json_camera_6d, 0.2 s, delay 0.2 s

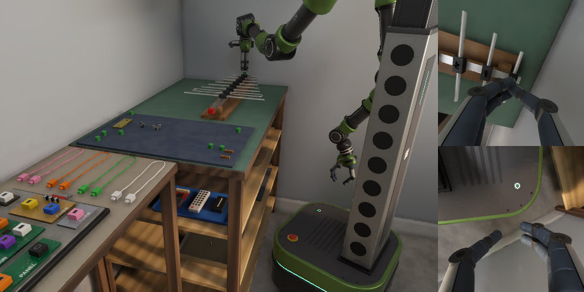R 597 167 1641, -10 87 49, -76 -38 53, 30, tips 0 -24 146, 12 23 147, -12 23 147. L 132 -404 1718, 0 90 43, 9 -43 90, 0, tips 0 4 144, 12 -3 146, -12 -4 146. Base. Camera 1260, 0 -91 -42
{"right": {"position": [0.597, 0.167, 1.641], "rotation": [-0.646, 0.321, -0.693, -0.757, -0.382, 0.529], "gripper": 0.030, "thumb": [0.000, -0.024, 0.146], "index": [0.012, 0.023, 0.147], "middle": [-0.012, 0.023, 0.147]}, "left": {"position": [0.132, -0.404, 1.718], "rotation": [-0.996, -0.042, 0.078, 0.088, -0.428, 0.900], "gripper": 0.000, "thumb": [0.000, 0.004, 0.144], "index": [0.012, -0.003, 0.146], "middle": [-0.012, -0.004, 0.146]}, "base": [0.000, 0.000, 0.000]}

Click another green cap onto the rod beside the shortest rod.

{"right": {"position": [0.597, 0.168, 1.641], "rotation": [-0.646, 0.321, -0.693, -0.757, -0.382, 0.529], "gripper": 0.030, "thumb": [0.000, -0.024, 0.146], "index": [0.012, 0.023, 0.147], "middle": [-0.012, 0.023, 0.147]}, "left": {"position": [0.131, -0.411, 1.714], "rotation": [-0.996, -0.042, 0.078, 0.089, -0.427, 0.900], "gripper": 0.000, "thumb": [0.000, 0.001, 0.144], "index": [0.012, -0.001, 0.145], "middle": [-0.012, -0.002, 0.145]}, "base": [0.000, 0.000, 0.000]}
